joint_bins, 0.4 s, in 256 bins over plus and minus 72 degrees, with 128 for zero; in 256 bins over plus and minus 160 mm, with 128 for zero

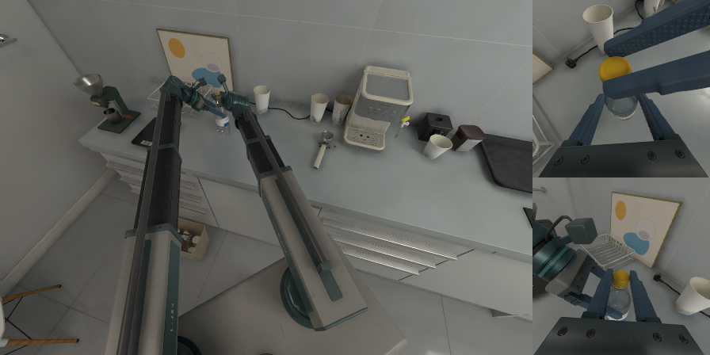R joints 8 111 105 27 -23 151, 885 -249 222, 94 4 -35, 5 -100 -1, 30. L joints -17 229 237 42 -76 104, 890 -246 133, 4 -69 -72, -100 -5 0, 61. Torso joints 728. Camera 28 -36 760, 53 -28 -80, -47 -88 0

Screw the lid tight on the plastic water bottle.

128 128 128 128 128 128 144 128 128 128 128 128 128 171 128
